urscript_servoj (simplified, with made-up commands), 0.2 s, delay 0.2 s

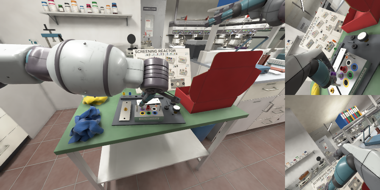R joints 80 60 8 134 -132 81 -77, 650 -363 452, 78 57 -26, 62 -75 24, 119, tips 21 -14 152, 30 130 154, 6 130 155. L joints 140 20 -96 120 54 -92 68, 667 -95 99, 25 34 -91, -89 44 -9, 2, tips 21 -42 152, 24 -74 154, 9 -56 79. Torso joints 283. Camera 265 -17 403, 83 -16 -54, -19 -98 0
right: servoj([1.4011, 1.0463, 0.1407, 2.3375, -2.3044, 1.4131, -1.3360])
right: rq_move(0)
right: set_thumb([0.021, -0.014, 0.152])
right: set_index([0.030, 0.130, 0.154])
right: set_middle([0.006, 0.130, 0.155])
left: servoj([2.4444, 0.3417, -1.6701, 2.0906, 0.9442, -1.6035, 1.1799])
left: rq_move(250)
left: set_thumb([0.021, -0.042, 0.152])
left: set_index([0.024, -0.074, 0.154])
left: set_middle([0.009, -0.056, 0.079])
set_torso([0.283])

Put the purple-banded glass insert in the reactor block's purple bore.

left: servoj([2.4297, 0.3404, -1.6806, 2.0937, 0.9252, -1.6018, 1.1883])
left: rq_move(255)
left: set_thumb([0.022, -0.052, 0.150])
left: set_index([0.026, -0.066, 0.152])
